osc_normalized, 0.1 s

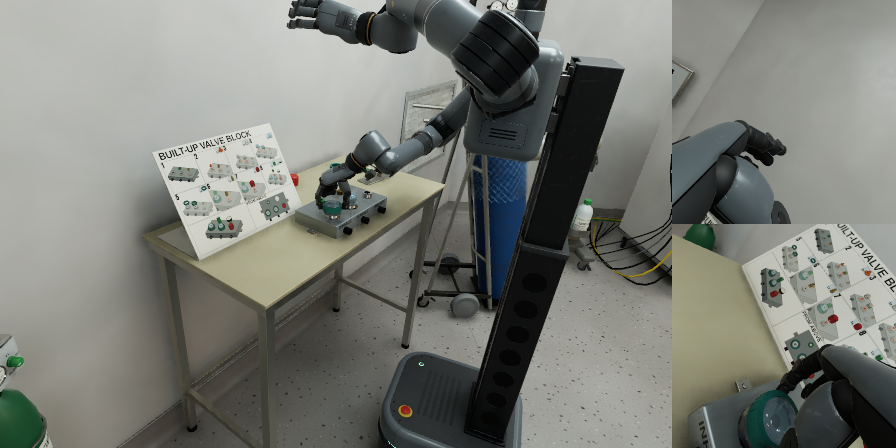R 478 67 935, 7 -13 -99, 94 35 2, 36, tips 18 9 124, 26 78 125, 6 45 64, -14 43 57. L 494 166 1439, 74 -64 -21, -67 -67 -32, 96, tips 17 13 122, 29 -106 123, 6 -107 125, -18 -107 121. Base. Camera 30 1163 1493, 32 -82 -47, -92 -39 5

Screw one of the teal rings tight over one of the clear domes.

[0.001, 0.000, -0.023, 0.000, 0.000, 0.000, 0.58, 0.000, 0.000, 0.000, 0.000, 0.000, 0.000, 0.000, 0.000, 0.000, 0.000, 0.000, 0.000, 0.000, 0.000, 0.000, 0.000, 0.000, 0.000, -1.00, 0.000, 0.000, 0.000, 0.000, 0.000, 0.000, 0.000, 0.000, 0.000, 0.000, 0.000, 0.000, 0.000, 0.000, 0.000]
